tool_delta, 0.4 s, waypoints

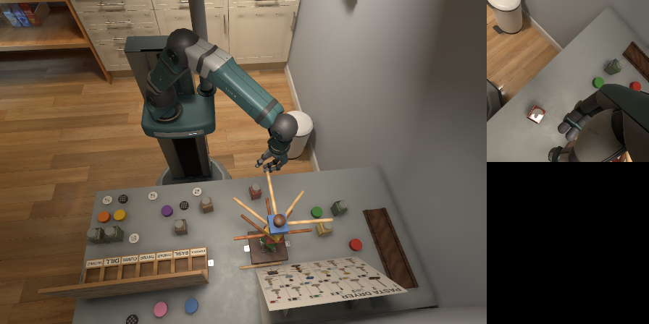R 93 795 457, -60 80 -7, 79 60 10, 20, tips 15 29 125, 21 65 126, 5 64 125. Base. Camera 1115, 3 86 51, 100 -3 0

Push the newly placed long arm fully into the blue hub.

R477500499500500500499t500500500i500500500m499500500 B500500500
